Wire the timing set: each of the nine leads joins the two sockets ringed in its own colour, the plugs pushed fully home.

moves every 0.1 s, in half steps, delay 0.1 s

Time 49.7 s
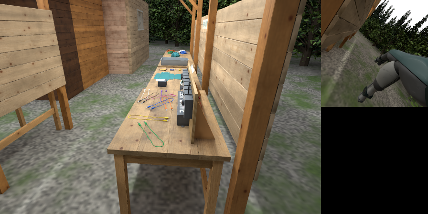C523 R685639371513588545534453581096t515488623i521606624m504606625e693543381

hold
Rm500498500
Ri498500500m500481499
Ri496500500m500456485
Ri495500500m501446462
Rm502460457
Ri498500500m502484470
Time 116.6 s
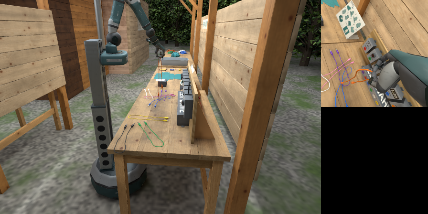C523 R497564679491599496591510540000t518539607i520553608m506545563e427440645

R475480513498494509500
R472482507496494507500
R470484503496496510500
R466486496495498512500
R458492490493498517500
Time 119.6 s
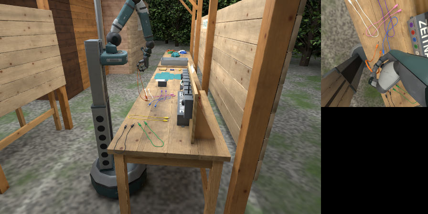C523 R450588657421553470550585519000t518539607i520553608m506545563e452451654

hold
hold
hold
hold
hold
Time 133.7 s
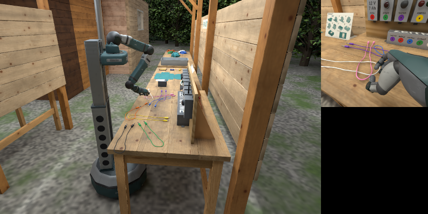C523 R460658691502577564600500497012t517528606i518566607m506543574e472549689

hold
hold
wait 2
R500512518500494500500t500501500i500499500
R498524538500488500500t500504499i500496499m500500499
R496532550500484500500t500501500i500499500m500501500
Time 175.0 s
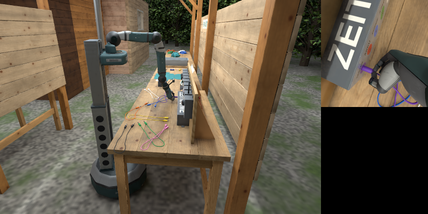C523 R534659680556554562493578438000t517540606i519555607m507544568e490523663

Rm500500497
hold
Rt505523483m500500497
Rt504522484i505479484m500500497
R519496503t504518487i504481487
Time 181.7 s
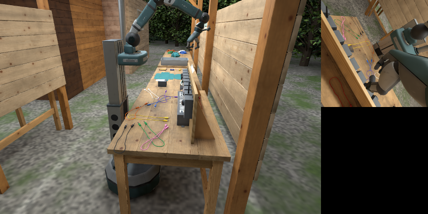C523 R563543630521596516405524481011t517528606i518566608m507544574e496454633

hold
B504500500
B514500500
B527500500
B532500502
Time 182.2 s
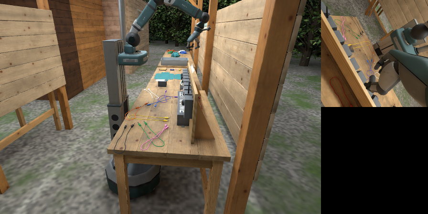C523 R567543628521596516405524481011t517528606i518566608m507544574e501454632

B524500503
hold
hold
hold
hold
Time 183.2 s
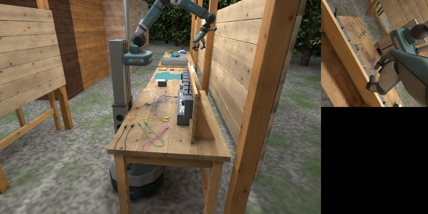C523 R574543629521596516405524481011t517528606i518566608m507544574e507454632

hold
R500502500
R497510500e500512500
R500526500e500528500
R501542499e500542500
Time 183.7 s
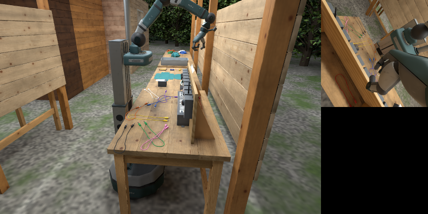C523 R574546628521596516405524481011t517528606i518566608m507544574e507457632

R501552499e503546500
R500554500e503546500
R499548501e501544501
R499542501e500544500
R500544500e500544500
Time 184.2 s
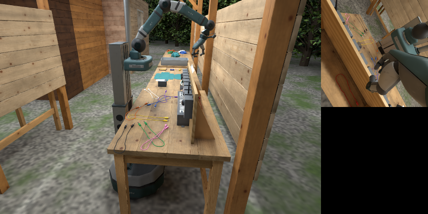C523 R575559629521596516405524481011t517528606i518566608m507544574e507469632

R500542500e500544500
R500544500e500544500
R500542500e500544500
R500542500e500544500
R500540500e499542499
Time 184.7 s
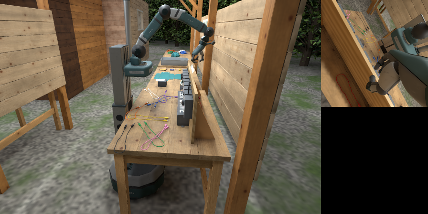C523 R575569629521596516405524481011t517528606i518566608m507544574e507480632

R500532500e497540500
R500518500e496528499
hold
hold
hold
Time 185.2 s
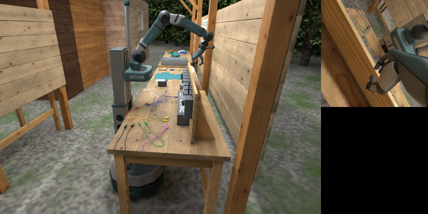C523 R575574629521596516405524481011t517528606i518566608m507544574e507486632

hold
R504504498t500499500i500501500
R524514497500500503500t500497500i500503500
R548530497501500508500
R569550497501500511500
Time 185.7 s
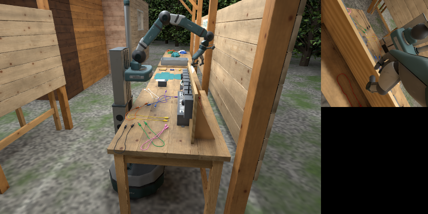C523 R577576628519597517404523481014t517527606i517568608m507544574e513490632

R575568497499500510500
R556588497500500506500
R531604498500500503500
R513612498
R504614498
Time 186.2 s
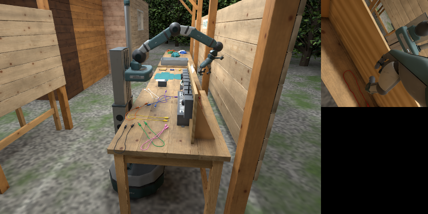C523 R591597628512598517403515481016t517525606i517569608m507544574e529510631

R499616499
R497616500
R500614500
R501614501
R500612503
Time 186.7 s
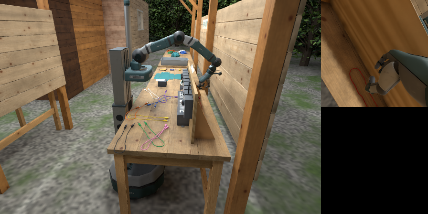C523 R591627628512598517403516481016t517525606i517569608m507544574e537526631

R498606506
R497594513500498500500
R496582520500496500500
R496570523500494500500
R496556520
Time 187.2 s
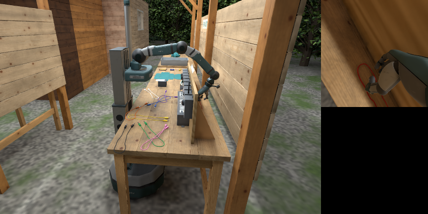C523 R590652631511598517403515479016t517525606i517569608m507544574e541542633

R497532513500498497500
hold
hold
hold
R506522487500502500500t500505500i500495500
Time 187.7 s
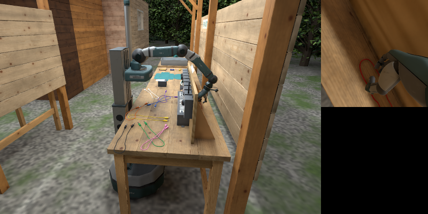C523 R590657633512598517404516477016t517525606i517569608m507544574e542545634

R511542478500504500500
R509548478i500495500
R505538488500502500500
R501532496t500501500
R501526499t500498499i500498499
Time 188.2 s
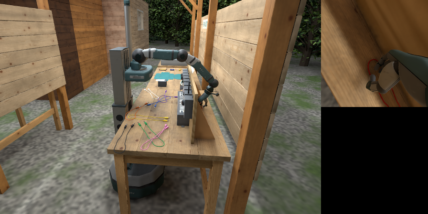C523 R592667629512598517403516480008t517531606i518563608m507544574e542556632

R500516500t500502499i501495498m500500498
R500508500t500500499i500498500m499500500
R500506500500500500500t501505498i501496499m500500499
Rt501505498i501496499m500500497
Rt501508498i501493498
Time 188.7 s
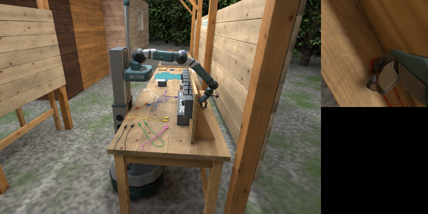C523 R591669629512598517403515480002t518534604i519558605m506544572e542558632

Rt501508497i501492497m500500497
Rt501507498i501493498m500500497
Rt500506498i501495499m500500497
Rt500504499i500496500m500500497
Rt500503499m500500497
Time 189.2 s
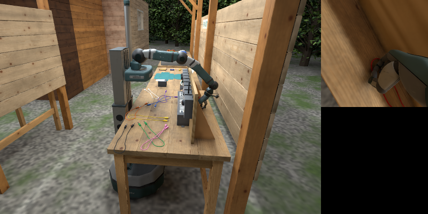C523 R591669629512598517403515480000t519541603i520552604m507544567e542558632

Rt500507497i501493498m500500497
hold
Ri501493497m500501498
Rt501508496
Ri501492497m500501499
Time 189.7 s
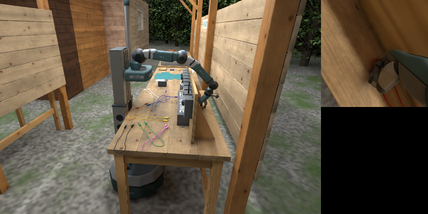C523 R591669629512598517403516480000t518541604i521551605m507544563e542558632

Rt501509496
R501502499
R500484500
R500466500t502510495i502492496
R500452500i502491495
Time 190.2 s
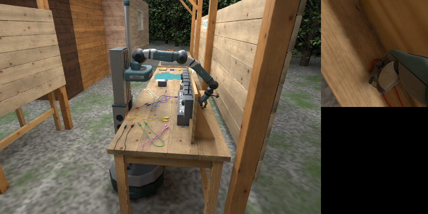C523 R592667629512598517403516480000t517541605i519551606m507545562e542555632

R499446499t502511494
R500442500
R500440500t502509495i502492495m500501499
R500430500t501504498i501497498m500501498
R500424500t500500499i501500500
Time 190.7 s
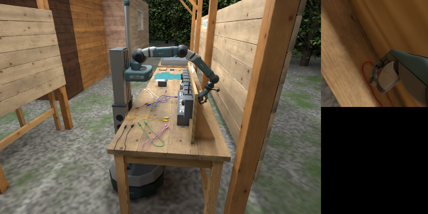C523 R592650629513598517403516480000t517541606i519551607m507546561e541541632

R500430500m500499502
R500446500m500499505
R500470500m500499505
Rm500499504
hold
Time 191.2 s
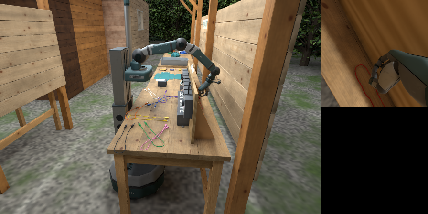C523 R592639629512598517403516480000t517539605i520551607m507544566e539532632

Ri499499500
R497504497t501501500m500500501
R484520497499502504500t501499500i500502500m500500502
R468540493498504509500t500494500i499508500
R460556491498506511500t500491502i498512500m500500506
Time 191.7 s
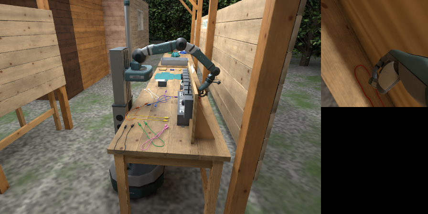C523 R588643629510598516403513481000t518538606i519554607m507544569e540534632

R455562490498506514500t500495501i499507501
R458564490497506513500t500496500i499504500
R464566492498506511500t500499500
R478562494t500499500
R489558498
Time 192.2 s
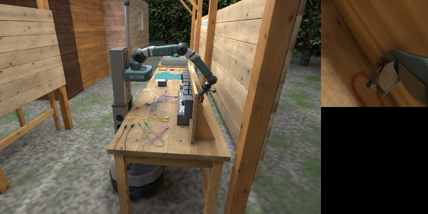C523 R579658627501599514401503486007t517531607i518563608m507544574e542545630

R497546500
R499538501
R500532500
R500526500
R500516500
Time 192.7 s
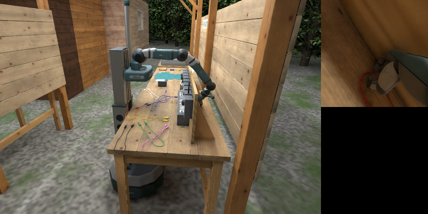C523 R578669626501599514401503486007t517531607i518563608m507544574e542554630

hold
R501506499t500505500i500496501
hold
hold
Rt500502500i500496501
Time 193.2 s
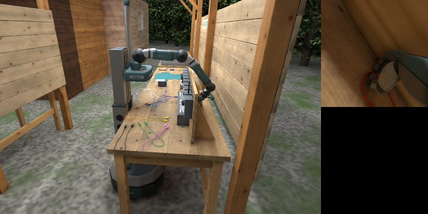C523 R578669626500599514401502486001t518536607i518560607m507544574e542555630

hold
Rt500496500i500496501
Ri500496501
Ri500496501
R503506500500500500500i500496501
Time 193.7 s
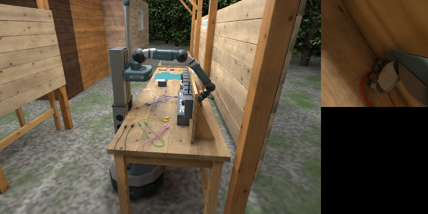C523 R578669626500599514401502486002t517533607i519555607m507544574e542554630

Ri500496501
Rt500501500i500501501
Rt500505498i500498499m500500499
Rt501510496i501494497m500500497
Rt502512494i502491495
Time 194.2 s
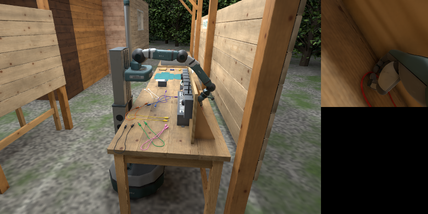C523 R578669627500599514401502486000t518537605i519551605m507544572e542555630

Rm500500497
Ri502492496m500500497
Rm500500497
Rt501509495m500500497
Ri502491496m500500497
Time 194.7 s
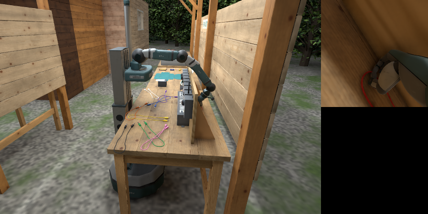C523 R578669627500599514401502486000t518538605i519551606m507544567e542555630

R501494499t501510495m500500497
R501474499m500500497
R501456499t501511494i502491495m500500497
R501446499t501508496i501493497m500501498
R504438498500500497500t501505497i501496498
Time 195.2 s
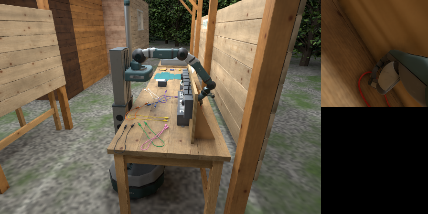C523 R579661626501599514401503486000t518537606i521550607m507545563e542548630

R507426498501500496500t500506497
R508422499501498496500i499495497
R507428498501498496500
R506448500
hold
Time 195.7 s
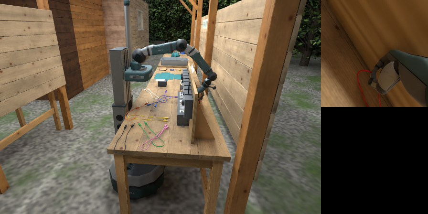C523 R580644626505599515401507485000t518537607i519550607m507545563e539532630

R500496500500500500500
hold
R500500500
R502484504
R505458512500498500500
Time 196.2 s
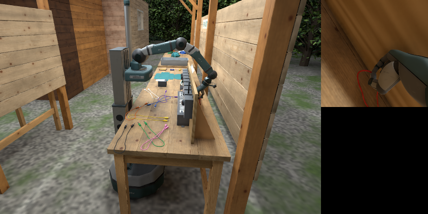C523 R581643626505599515401507485000t518537607i519550607m507545563e539531630

R507432519500496500500
R506416524500494500500
R509408526501494499500
R510406528501494499500
R509406526500494500500
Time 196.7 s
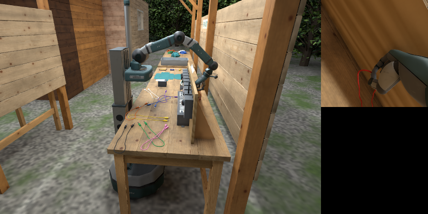C523 R583620633505599515402508480000t518537607i519550607m507545563e534518634

R510408525500494500500
R508414524500494500500t501507497
R505422521500494500500t501508496i501494497
R504428520500494500500t501507496i501495497
R504428520t501506497
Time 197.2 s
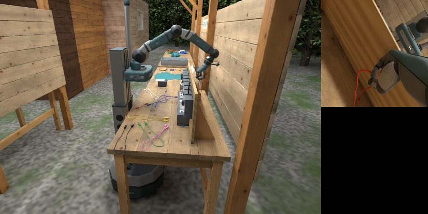C523 R585599639505599515404509475000t518537607i519550607m507545563e528508638

R504430520500496500500
R504430520501494501500
R505428521501494501500
R505428521500496500500
R507432519500496500500t501507496
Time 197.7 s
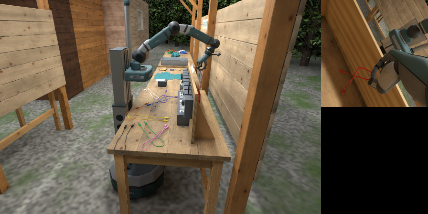C523 R586580645504599515405509471000t518537607i519550607m507545563e524503640

R505438518t501508496i501493496
R502456513t501509495i502492495
R500478506500498500500t501511494i501491494
Rt500512493
Rt501513493i502489493
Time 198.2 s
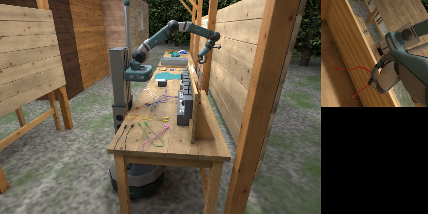C523 R586573647504599515405509469000t518537607i519550608m507545563e523501642

hold
hold
Ri502489492
Rt501513492
hold
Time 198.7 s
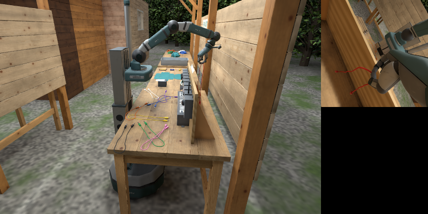C523 R586573647504599516405509469000t518538607i520550608m507545563e523501642

hold
hold
hold
R499470499500500494500
R497436500501500487500
